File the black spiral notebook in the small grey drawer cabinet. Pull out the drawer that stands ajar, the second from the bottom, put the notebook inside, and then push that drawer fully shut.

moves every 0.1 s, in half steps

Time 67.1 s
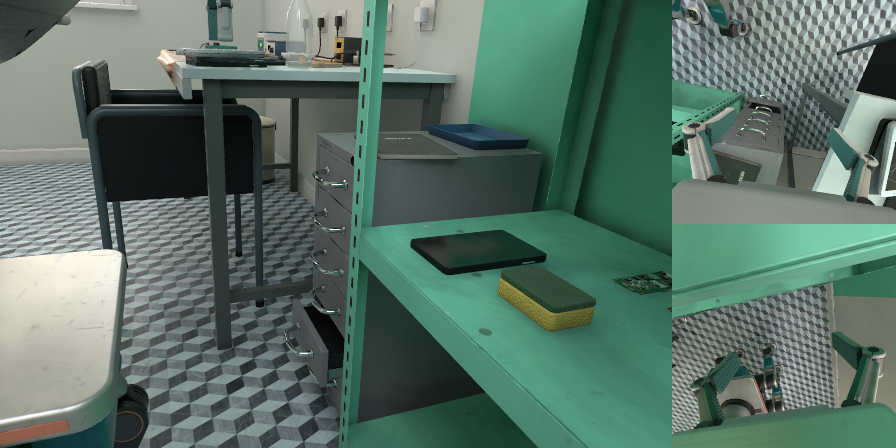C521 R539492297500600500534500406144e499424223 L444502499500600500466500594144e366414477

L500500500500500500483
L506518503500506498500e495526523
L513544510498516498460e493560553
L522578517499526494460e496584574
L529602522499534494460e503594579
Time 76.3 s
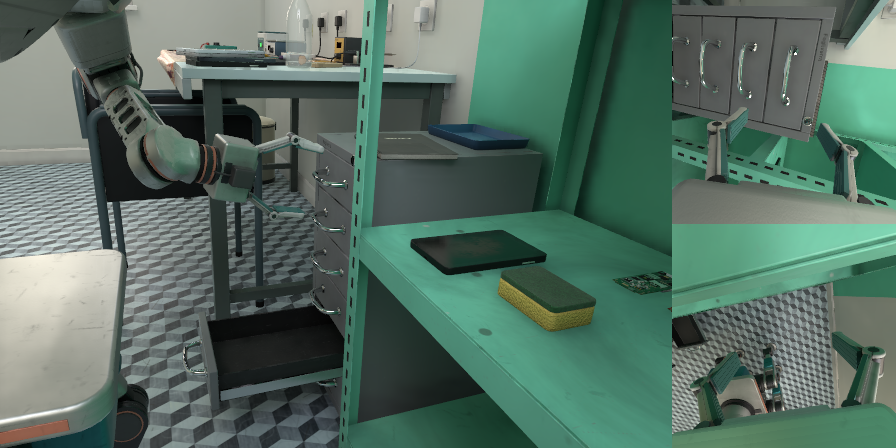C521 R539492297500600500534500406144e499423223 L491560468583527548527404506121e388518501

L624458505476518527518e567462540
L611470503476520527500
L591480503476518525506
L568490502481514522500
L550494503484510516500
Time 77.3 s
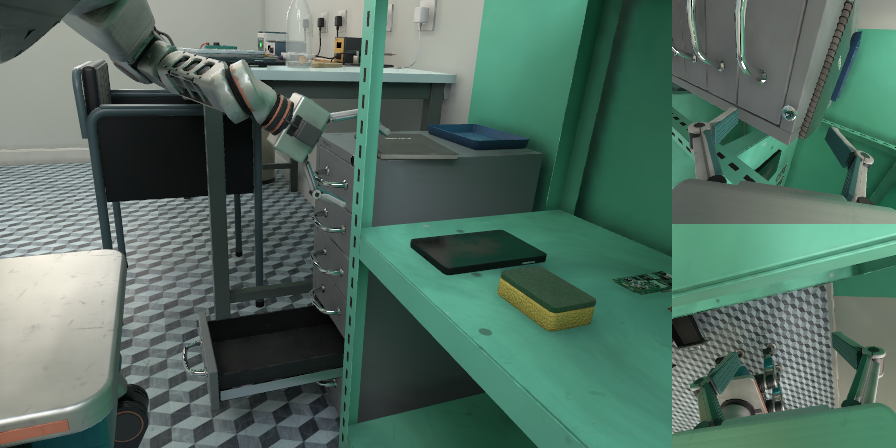C521 R539492297500600500534500406144e499424223 L515554469581551529548414517138e402510508

L514510504
L525520510500500502500
L531530510
L527534510
L516532504
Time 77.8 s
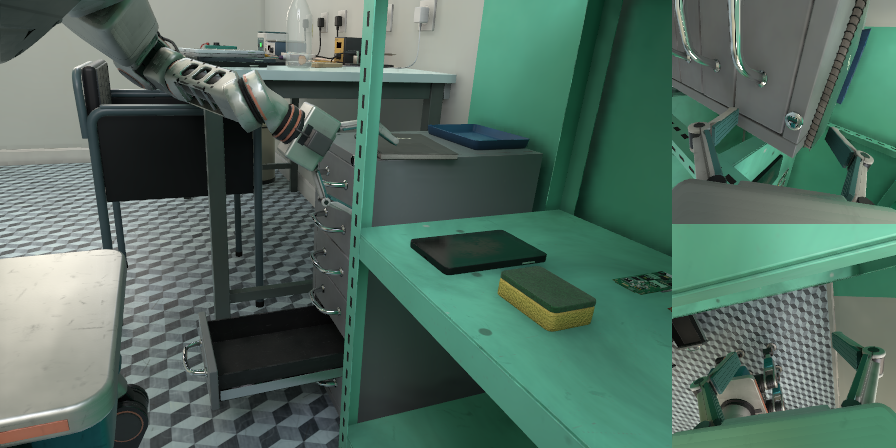C521 R539492297500600500534500406144e499424223 L520559471580552529549415517138e404512507

L506528501
L490518497500500498500
L479510493501500496500
L467510487501500494500
L462510485503500494500e478494501
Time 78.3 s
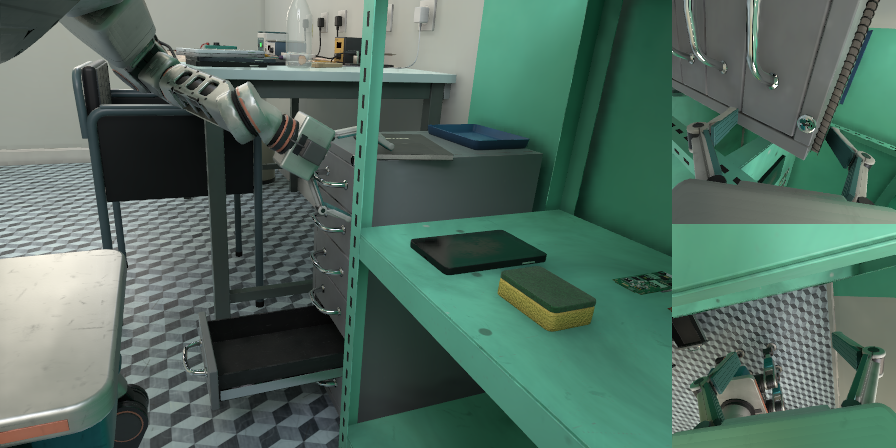C521 R539492297500600500534500406144e499424223 L518561470582549530546413517140e402514506

L460510484503500492500
L458510486503500494500
L458510486503500494500
L458508484503500494500
L461510487501500494500
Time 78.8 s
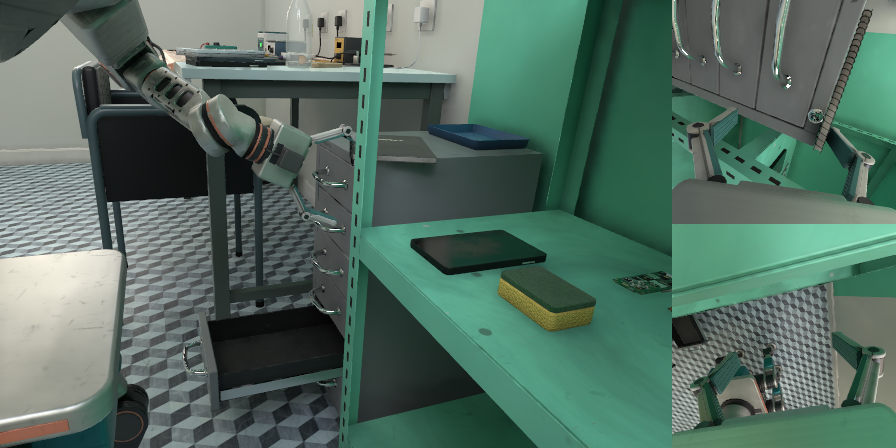C521 R539492297500600500534500406144e499424223 L509562467585542531540409514140e397513506

L465506487501498494480
L477490489503488490500
L487474490506478487462
L499462492509470481500
L501466494511466481460
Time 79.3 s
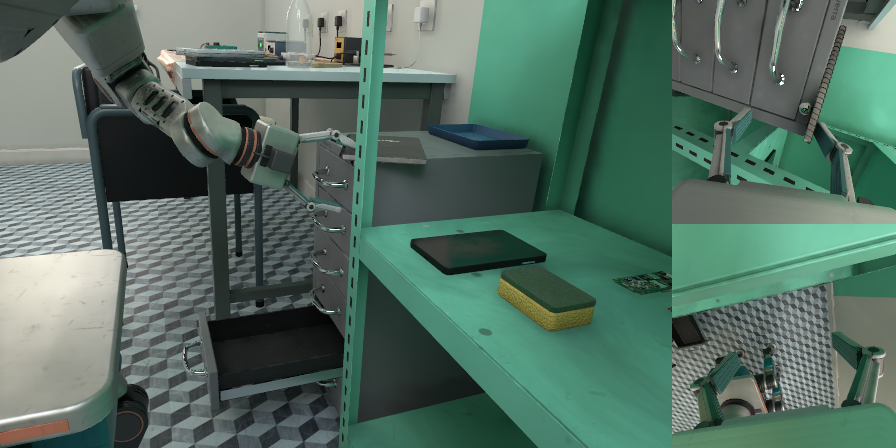C521 R539492297500600500534500406144e499423223 L506556465585531543528405514096e396521501

L501478494510466483479
L499484496510466483476e525596425
L501478496512466484500e527588423
L501482496514464484475e529582419
L502480498514464484500e530576415
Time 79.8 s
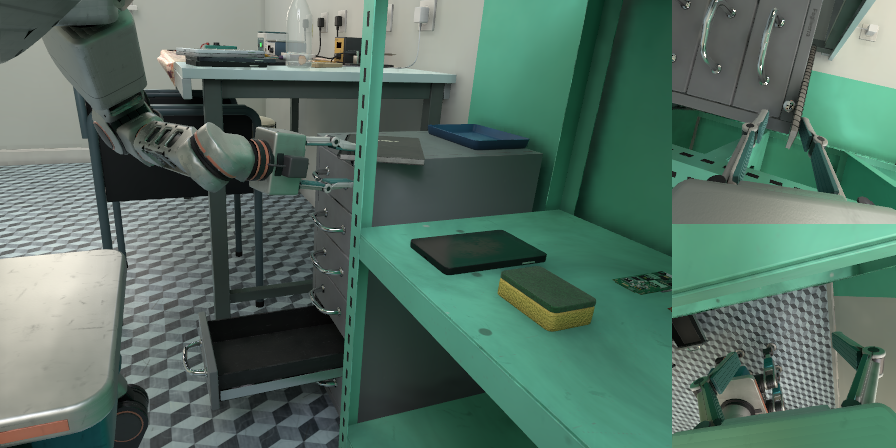C521 R539492297500600500534500406144e499424223 L506551464574515566511401510047e401541486

L500482498516464484475e532568418
L500478500516466484500
L500482498516468488500
L500486498511478491500
hold
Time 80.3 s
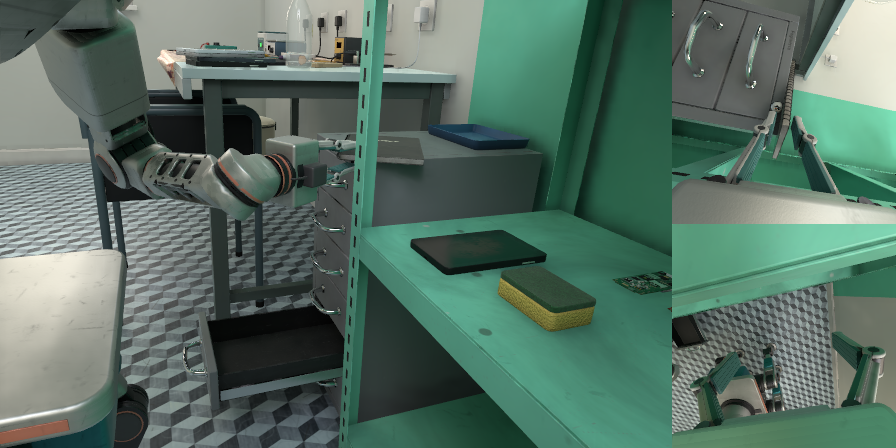C521 R539492297500600500534500406144e499424223 L506547464558500581500400500028e407553470

L500496500502496498500
hold
hold
L500502500500500500472
hold
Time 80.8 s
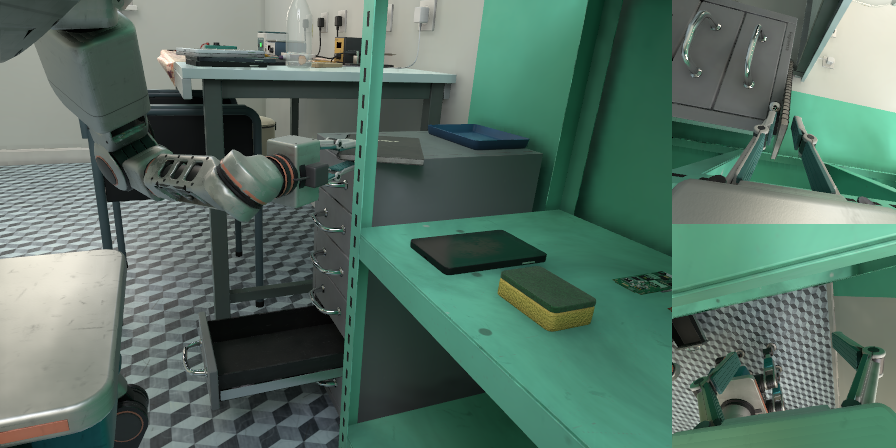C521 R539492297500600500534500406144e499423223 L506547464557500582500400500027e408554468

hold
L500500500
hold
hold
L498500502500502500500
L491500509500510500500
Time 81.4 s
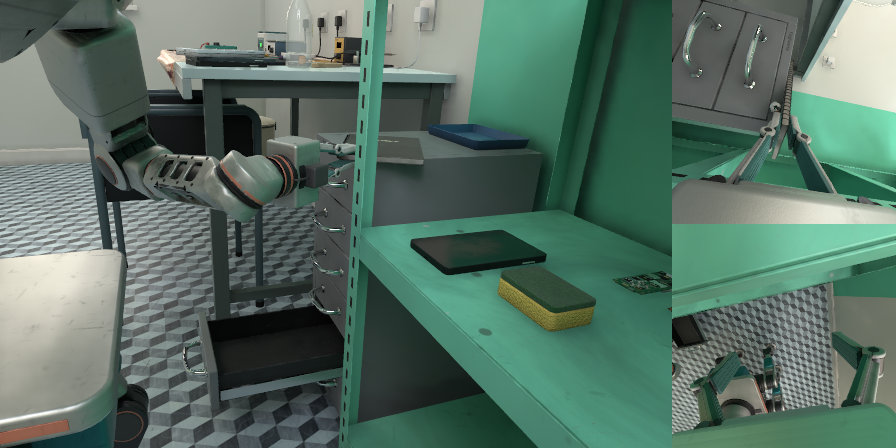C521 R539492297500600500534500406144e499423223 L506547464558500582500400500012e408554468

L483500520500518500500
L475500533500530500500
L470500542500538500500
L469500548500542500500
L468498552500544500500e442346627
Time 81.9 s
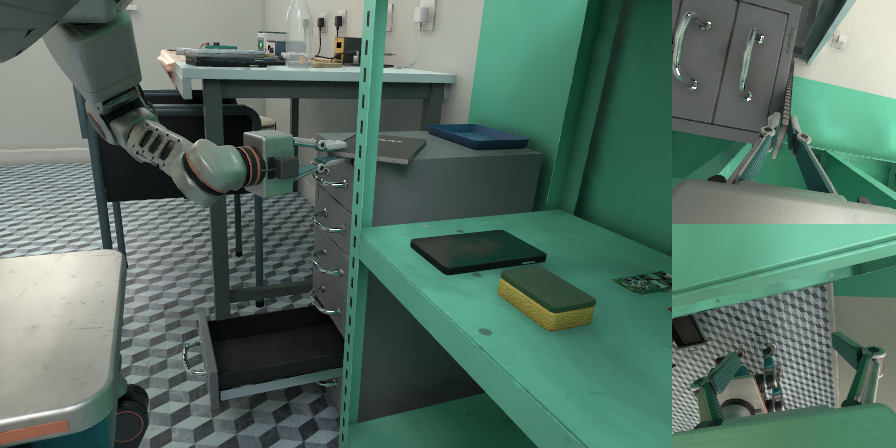C521 R539492297500600500534500406144e499424223 L501547472576500565500400500012e397537489

L470498552500544500500
L472498557500544500500
L476500557500542500500
L478500559500542500500
L481500560500542500500
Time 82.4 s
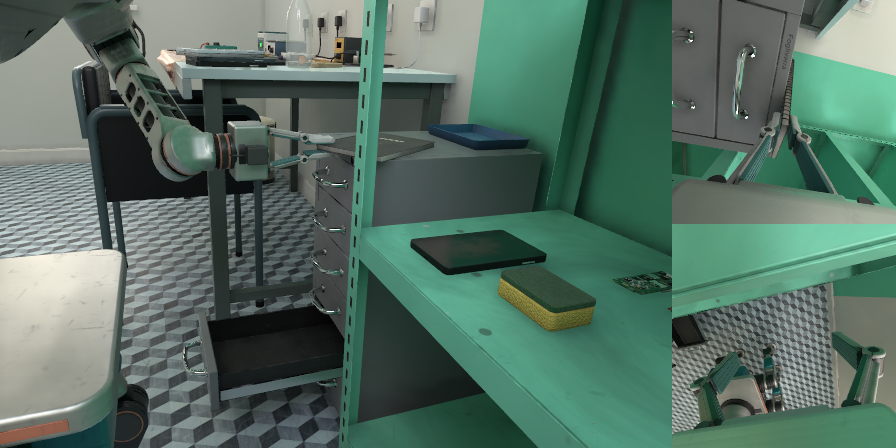C521 R539492297500600500534500406144e499424223 L496547484593499536499400500012e387502508

L483498560500544500500
L485498561500544500500
L488500559502542500500
L493500553502536500500
L496500544500528502515
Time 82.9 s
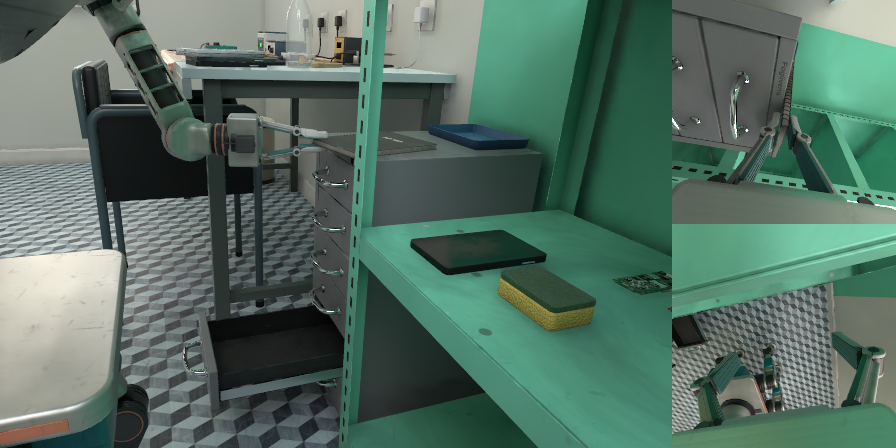C521 R539492297500600500534500406144e499424223 L493547496600499504499400500012e384479512

L498500528500518502500
hold
hold
L500500498500496500500
L506498487500484500500
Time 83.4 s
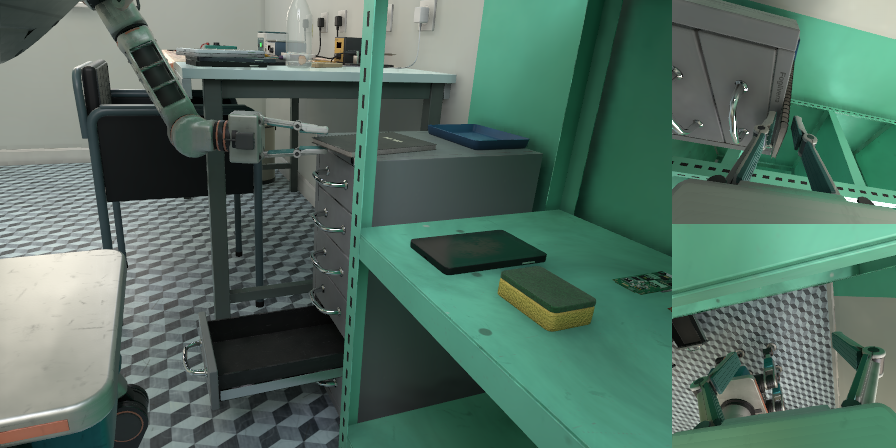C521 R539492297500600500534500406144e499424223 L493547498600500500500400500028e384476512

L512500473500472500500
L515500464500462500500
L517502462500458500500
L517500462500458500500
L517500462500458500500
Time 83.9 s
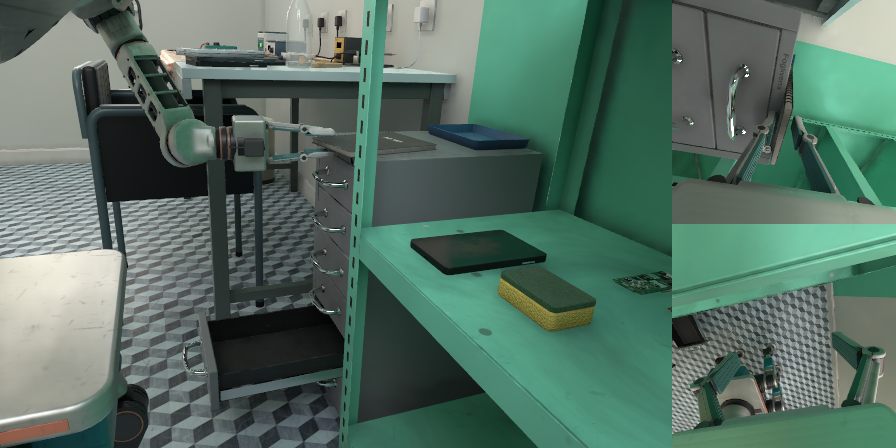C521 R539492297500600500534500406144e499424223 L496547491596500527500400500028e385487511

L517500462500458500500
L517502464500460500500e528614476
L512502475500472500500
L508500487
hold
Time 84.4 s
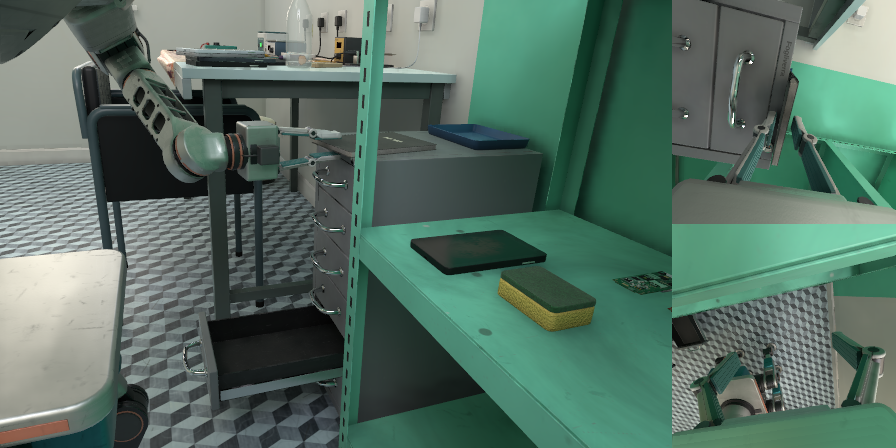C521 R539492297500600500534500406144e499424223 L499547485588500547500400500028e389506507

hold
L500500500500500500500
hold
L500500500500500500472
hold
hold
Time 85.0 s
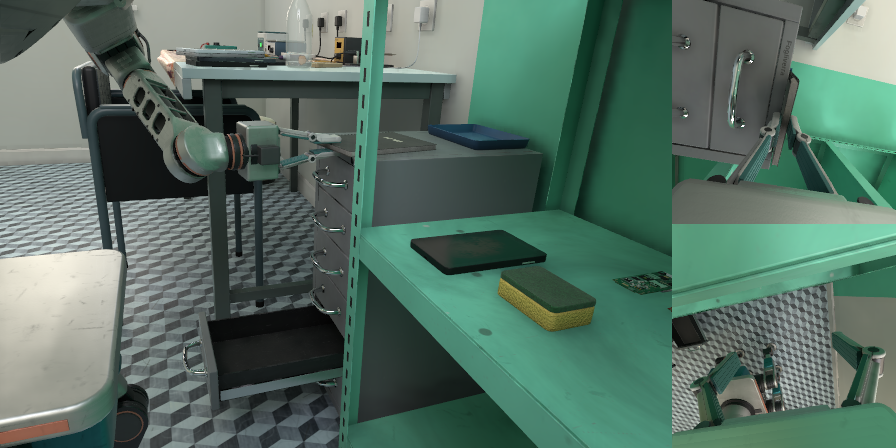C521 R539492297500600500534500406144e499424223 L499547485588500547500400500012e389506507

L500500500
L498498500
L492488497
L483476492
L463470487501502496500
L444472484503504490500
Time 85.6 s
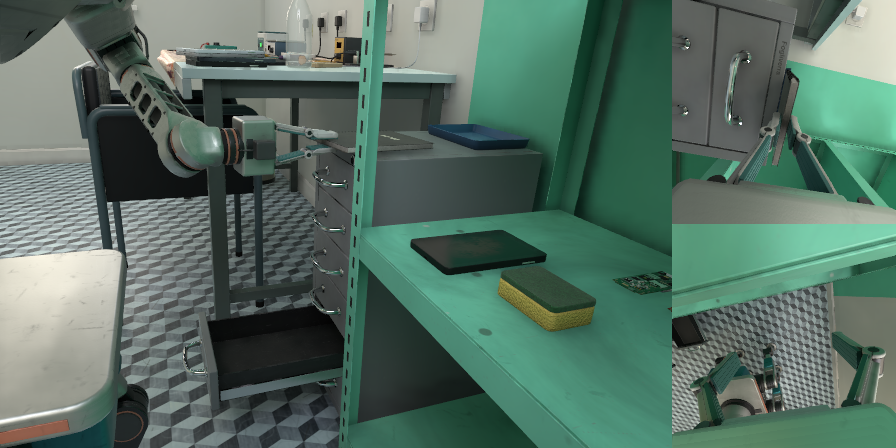C521 R540492297500600500534500406144e499424223 L496545484588501547501400500012e388504508

L416488482506506485500
L398500482507506481500
L384512478507508481500
L376518477507508481500
L374524476506508485500
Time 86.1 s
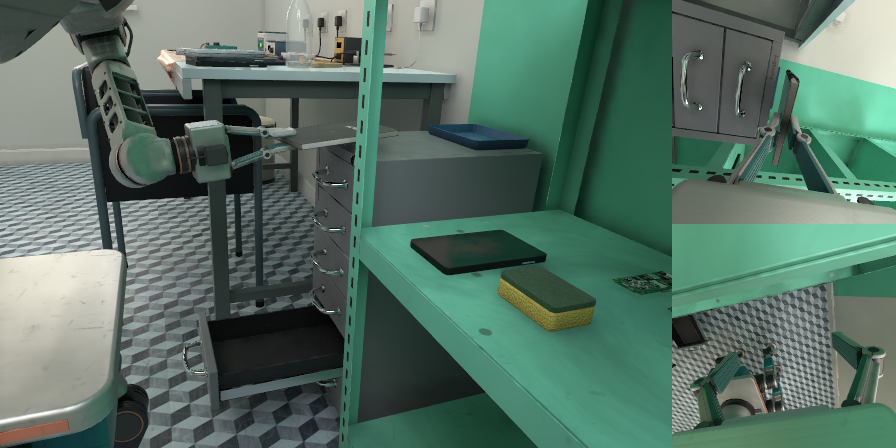C521 R539492297500600500534500406144e499424223 L478544481590490542490401497012e381498507

L372528476506506487500
L374534476503506492500
L376542477502504498500e476514485
L384556478499502508500
L394570479496502516500
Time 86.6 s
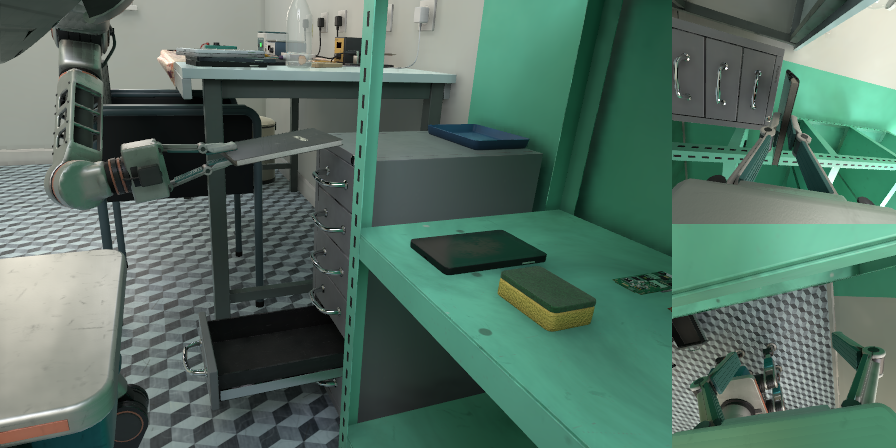C521 R539492297500600500534500406144e499424223 L449553475592485537486401495012e375499505

L415590484490500525500
L439604489487500533500
L468616496487500539500
L490618499484502540500
L510622501484502540500
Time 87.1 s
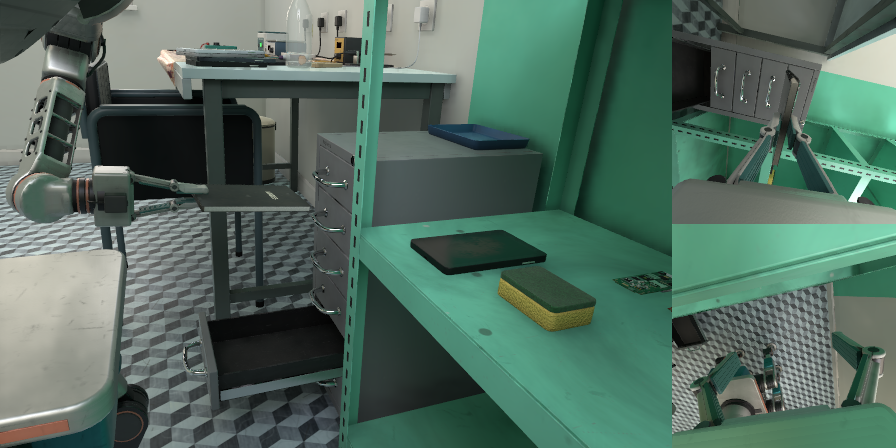C521 R539492297500600500534500406144e499424223 L437574473592511537510401504012e372502502

L520624505484504540500e520516503
L531624508484504540500e526520504
L537622509485506536500
L537614509487506533500
L535602509488506527500
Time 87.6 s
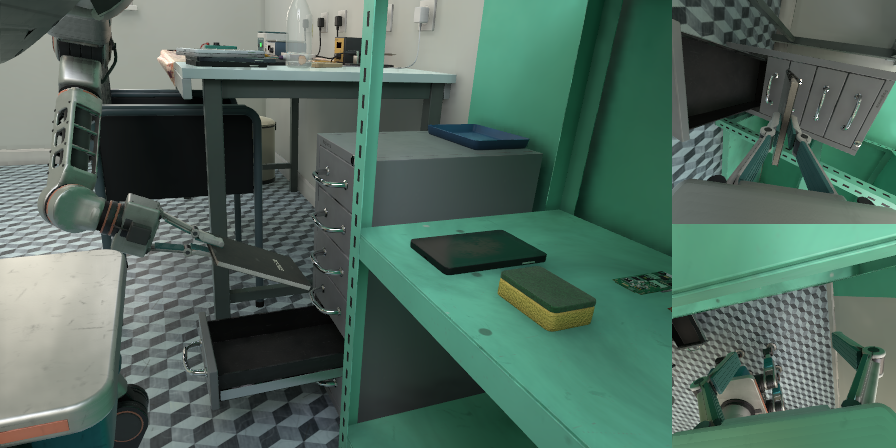C521 R540492297500600500534500406144e499424223 L443601475586542531539409515012e377505503

L531582508491506521500
L525564506492504515500
L516538504497502510500
hold
hold
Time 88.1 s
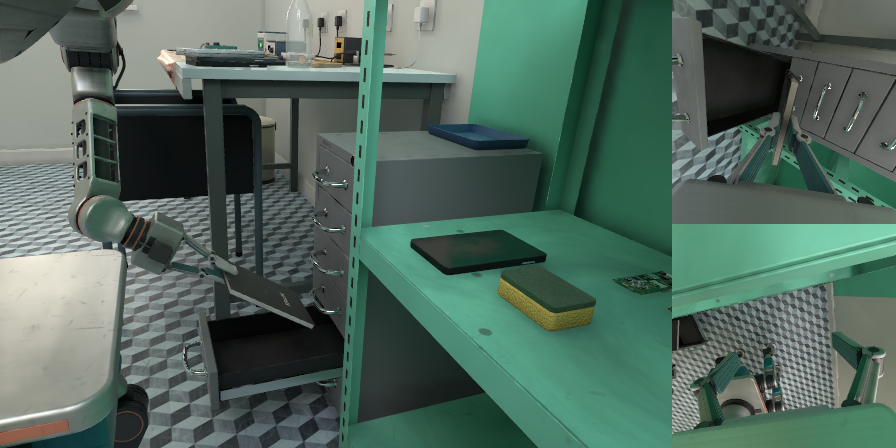C521 R539492297500600500534500406144e499424223 L448614476580554526550416518012e380509503

hold
hold
L506520503501500496500
L513542506503500494500
L527566510503500492500e518562474
L537576513503500492500
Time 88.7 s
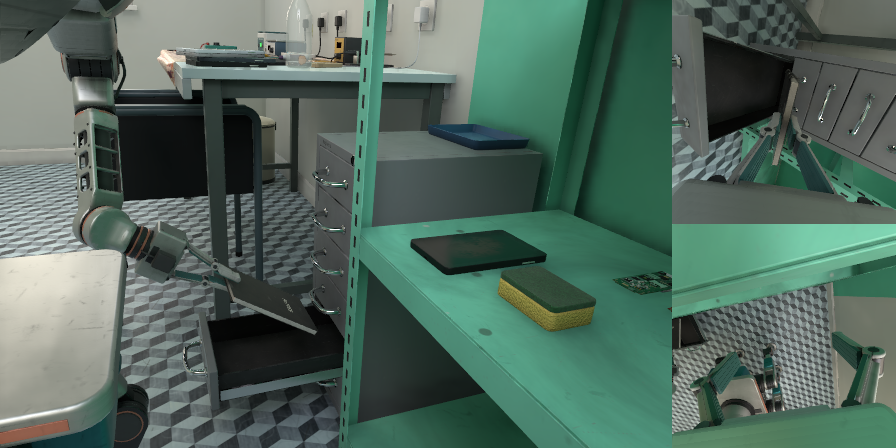C521 R539492297500600500534500406144e499424223 L449620477582552526549414518012e381514501

L550576517503500490500
L558574520503500490500
L565566523503500490500
L569560526503500490500
L567556526503498492500
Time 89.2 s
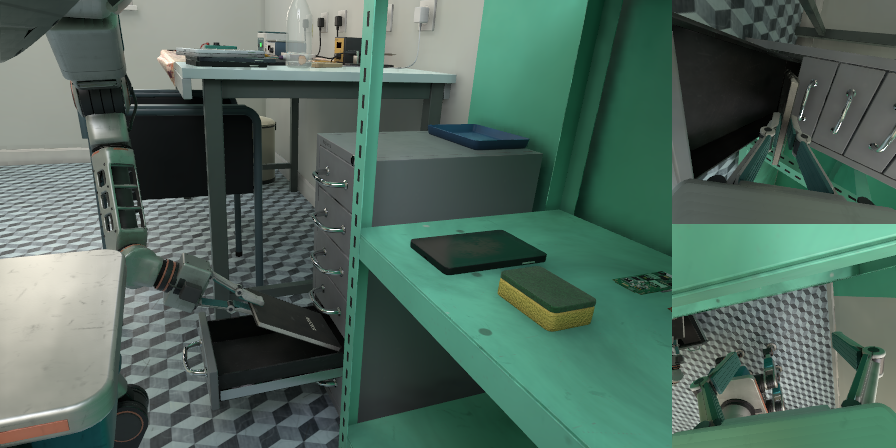C521 R539492297500600500534500406144e499423223 L462636481585546526543411516012e388529493

L563554523503498492500
L552548519503498492500
L542542516
L529532510503500494500
L521524507502500498511
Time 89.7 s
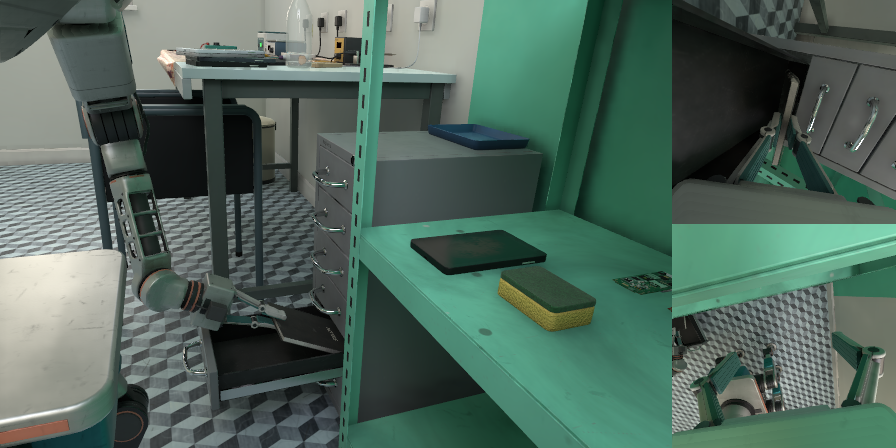C521 R539492297500600500534500406144e499423223 L472646485587542527539409515012e395540486

L512514504
hold
hold
L500502500500500500510
L498506500497500506500
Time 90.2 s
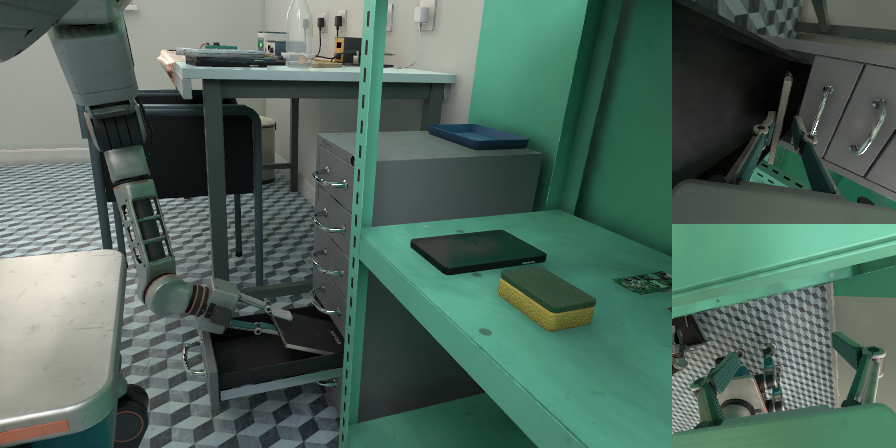C521 R539492297500600500534500406144e499423223 L474648486587541528539409514034e397541484

L496512501496500512510e508488517
L494518501493500521500
L494524499490500527505
L494530499490500531500
L496536497488500531500
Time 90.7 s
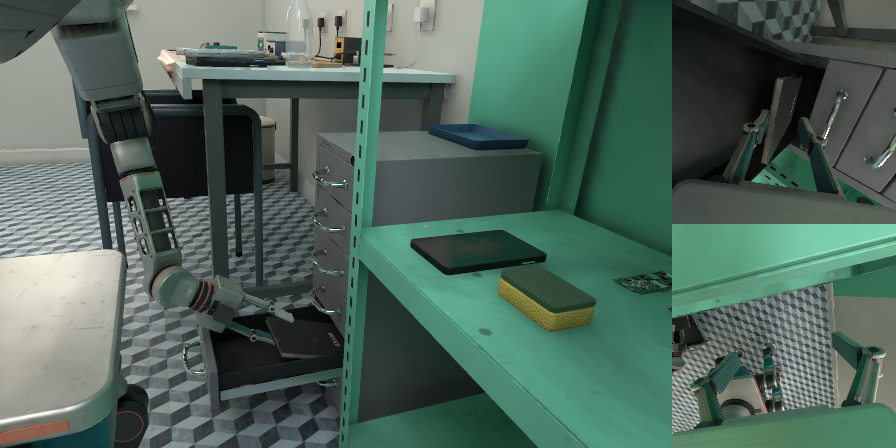C521 R539492297500600500534500406144e499424223 L474652486580554525551416519050e398538489

L494540497490500531500
L494538497490500529500
L494534497490500525500
L494528497493500521503
L492520497495498520500
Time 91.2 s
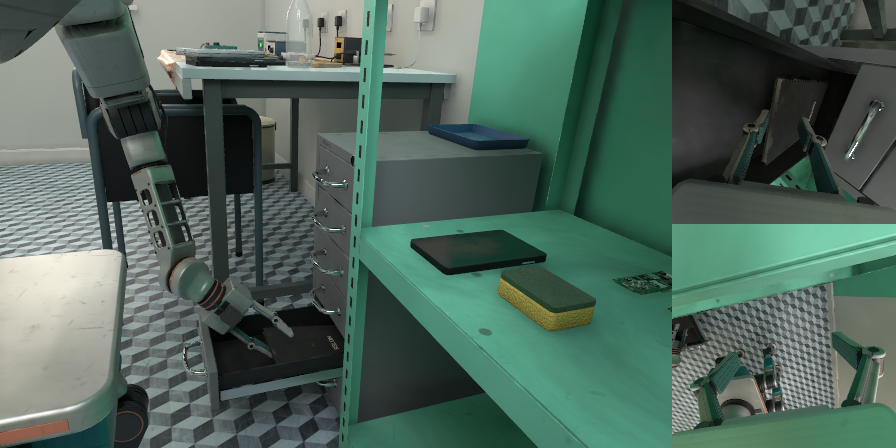C521 R539492297500600500534500406144e499424223 L472660485567571521567429524051e402536491

L489510494499496520500
L481504491497496520500
L475502490498498518500
L479500493496498512500
hold
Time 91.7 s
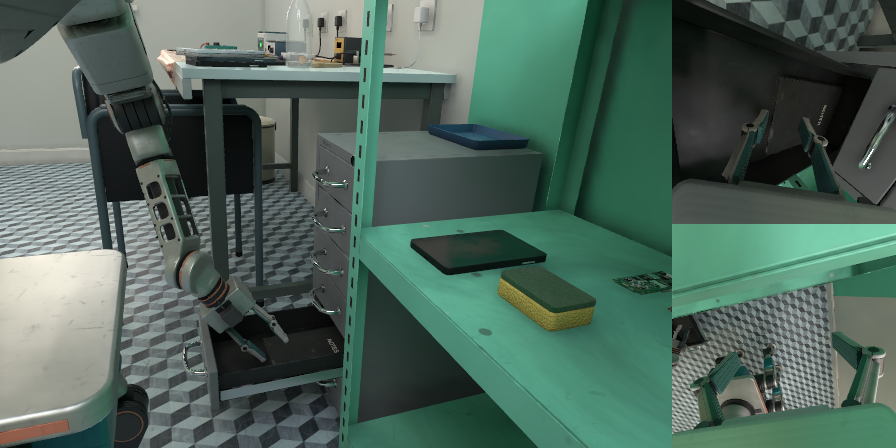C521 R539492297500600500534500406144e499424223 L469662484557579521575439527053e403534493

hold
hold
hold
L492482497500500498492
L481464493503500496481
L467440489503500494500e468458528
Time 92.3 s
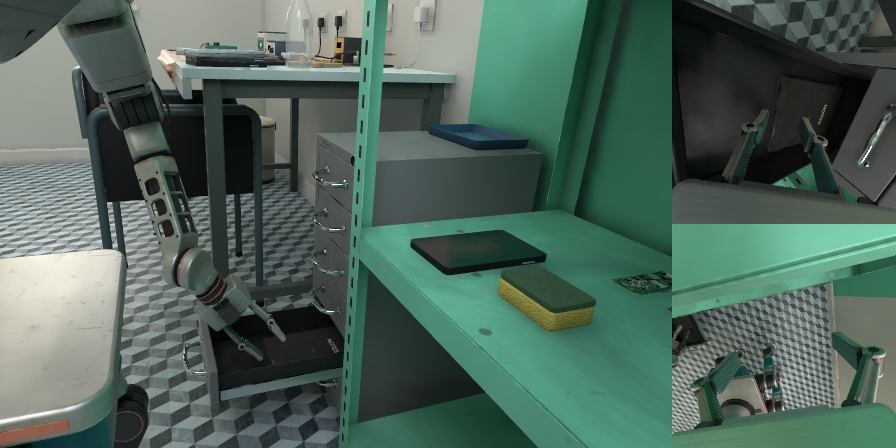C521 R539492297500600500534500406144e499424223 L467659483557579521575439527048e401532495

L460424486503500492472e461450531
L450408481503500490500e453440534
L439402475504500488488e444438528
L422412469506502485500e439450516
L402434464507502479500e439472500
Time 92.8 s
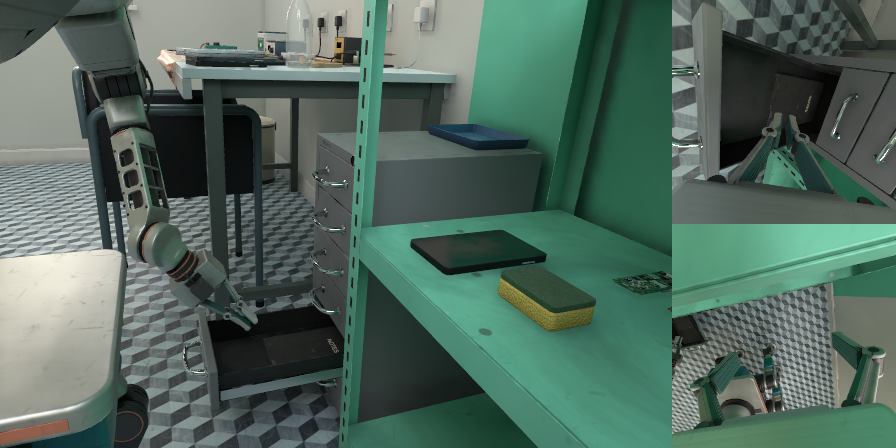C521 R540492297500600500534500406144e499423223 L456641479562575523571434526008e391520501

L387466458507500477500
L379494455508500475492
L379516455510500475500
L387534456510500475500
L420558469507500481500e472574427
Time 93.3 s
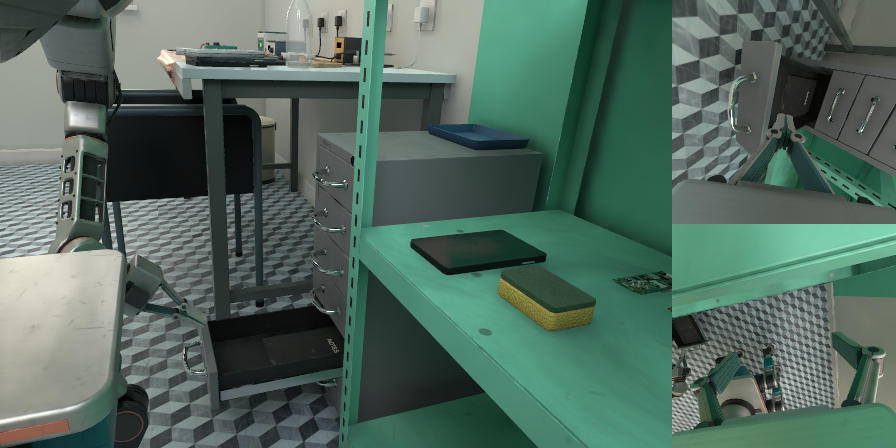C521 R539492297500600500534500406144e499424223 L431639470574562527558422521000e379525493

L456578482504500488500e496578429
L494584497
L517578506
L535552513
L544530516
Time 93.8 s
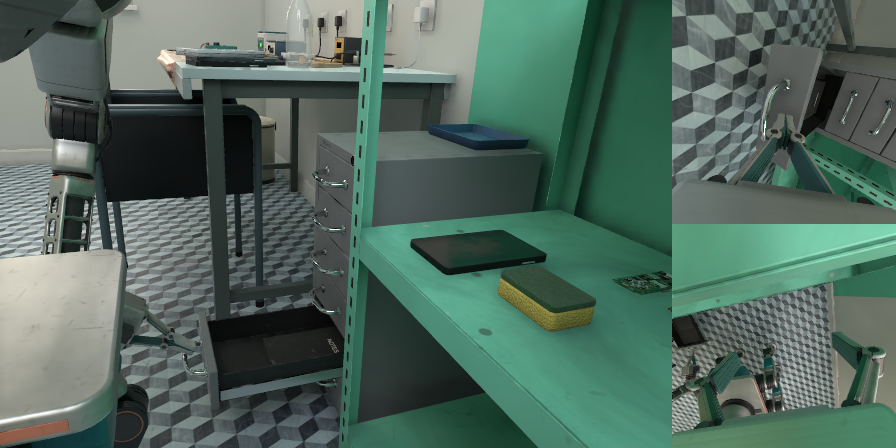C521 R539492297500600500534500406144e499424223 L428655469577557528554418519000e381539481

L548510517
L554502520
L567500526500500500500
L581500529
L594500535e546500521
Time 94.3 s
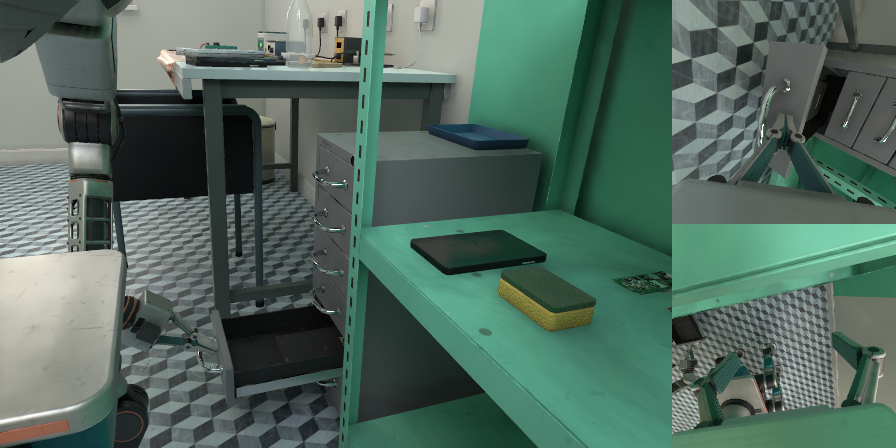C521 R539492297500600500534500406144e499424223 L438656472577558528554418520000e386539483

L606498539e552500521
L613498542e556500520
L615498542e554500516
L617498543e555502514
L615498542e555504510
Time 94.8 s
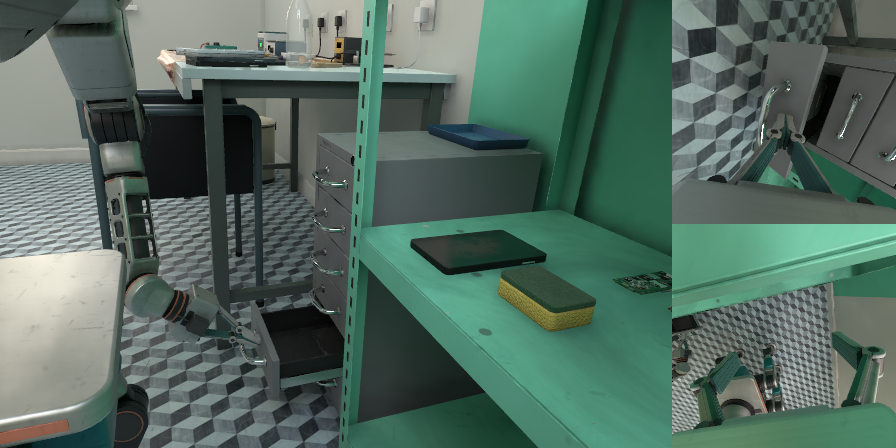C521 R539492297500600500534500406144e499423223 L462656481577558528554418520000e397539486

L615498542e557504508
L613498542
L606498539
L594498535
L579498529
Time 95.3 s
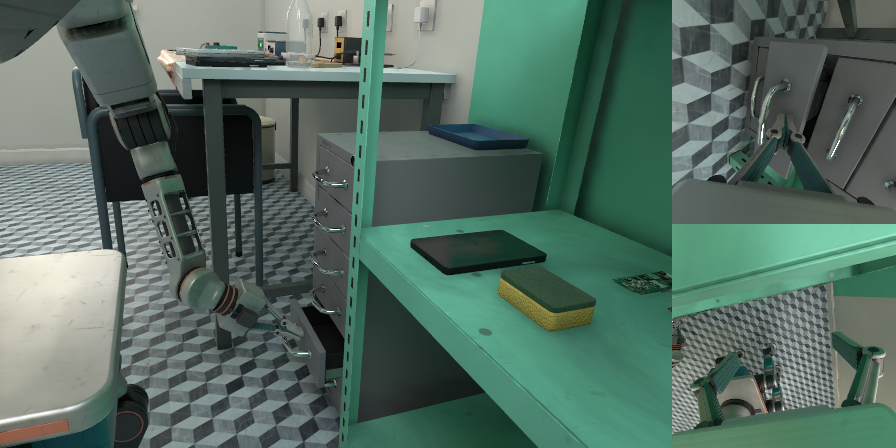C521 R539492297500600500534500406144e499424223 L485656489577558528554418520000e408540487

L563498523
L552498519
L546498517
L540498514
L533498511e527500498
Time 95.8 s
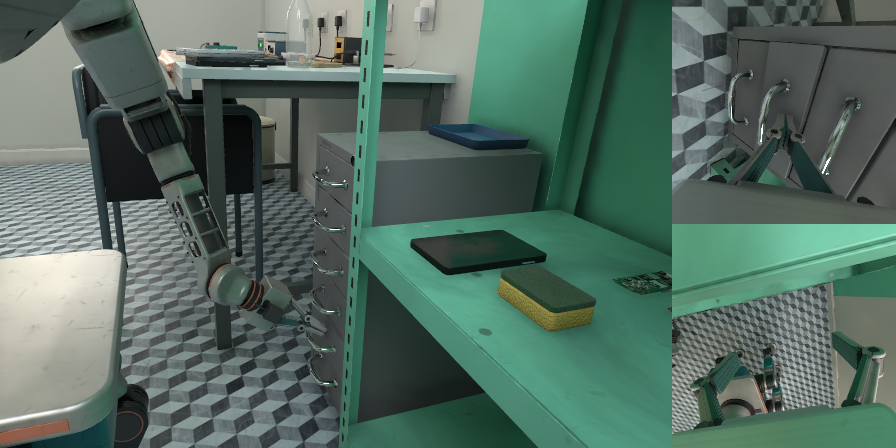C521 R539492297500600500534500406144e499424223 L496656493577557528554418520000e414541486

L518502504
hold
hold
hold
L490490499
L473478492
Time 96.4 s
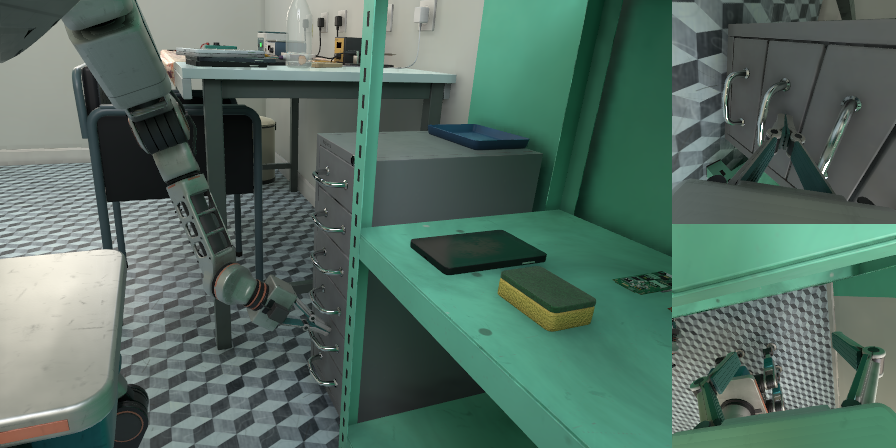C521 R539492297500600500534500406144e499424223 L499656494577557528554418520000e416541486

L452464483
L437456475500500500526
L425448473
L419442472500500500540
L419442471500500498540e443452534
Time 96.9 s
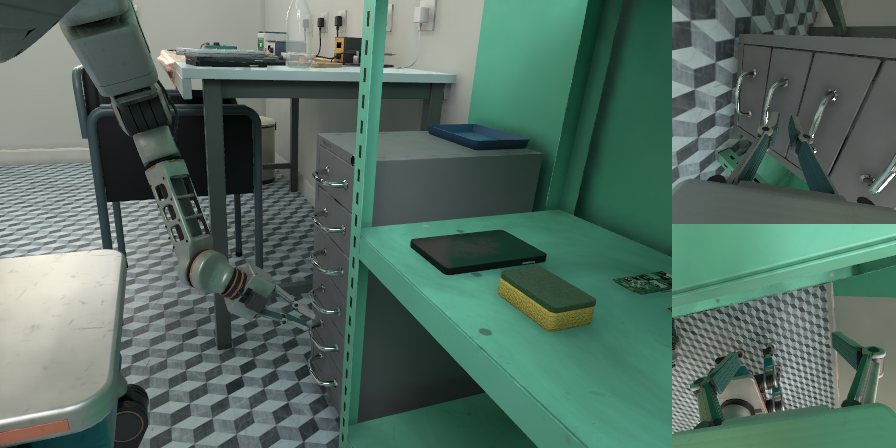C521 R539492297500600500534500406144e499424223 L486646490576558528554418520032e405533493

L427446472500502498539
L437454477
L448464483
L467476489
hold
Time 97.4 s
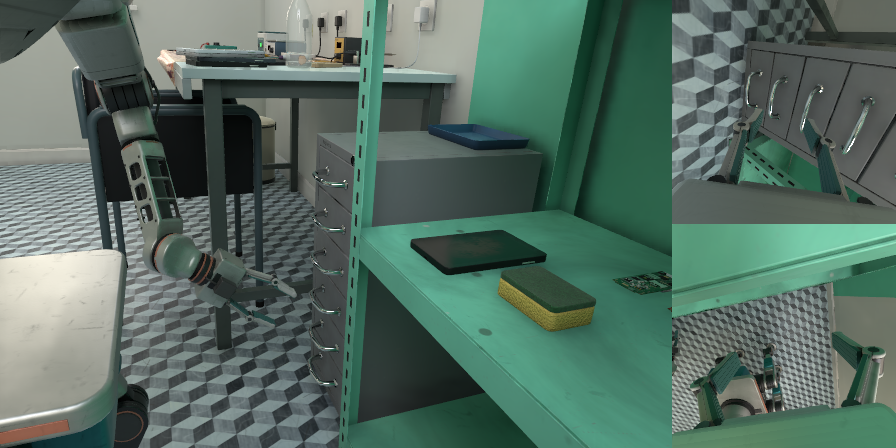C521 R539492297500600500534500406144e499424223 L473637485577557528554418519070e396526498

hold
hold
hold
hold
hold
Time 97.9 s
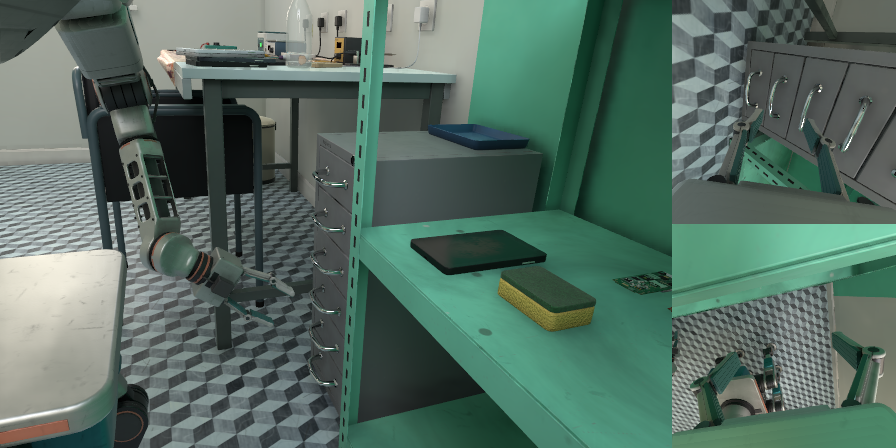C521 R539492297500600500534500406144e499424223 L472637485577557528554418519070e396525498

hold
hold
hold
